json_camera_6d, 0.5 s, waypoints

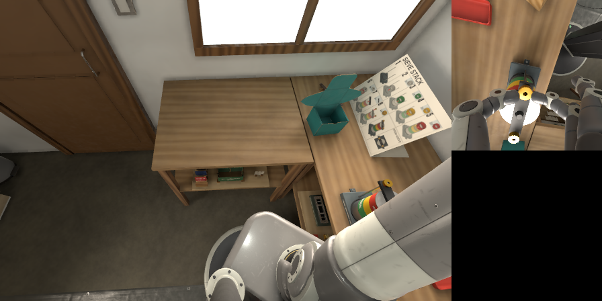R 579 231 630, -2 50 87, -98 18 -12, 20, tips 0 -25 158, 30 95 176, 0 18 161, -30 103 173. Base. Camera 875, 0 -48 -88
{"arm": {"position": [0.579, 0.231, 0.630], "rotation": [0.217, 0.849, -0.481, -0.976, 0.180, -0.123], "gripper": 0.020, "thumb": [0.000, -0.025, 0.158], "index": [0.030, 0.095, 0.176], "middle": [0.000, 0.018, 0.161], "ring": [-0.030, 0.103, 0.173]}, "base": [0.000, 0.000, 0.000]}

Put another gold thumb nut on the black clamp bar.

{"arm": {"position": [0.580, 0.231, 0.628], "rotation": [0.528, 0.746, -0.405, -0.846, 0.418, -0.331], "gripper": 0.031, "thumb": [0.000, -0.030, 0.159], "index": [0.030, 0.101, 0.173], "middle": [0.000, 0.025, 0.161], "ring": [-0.030, 0.107, 0.170]}, "base": [0.000, 0.000, 0.000]}
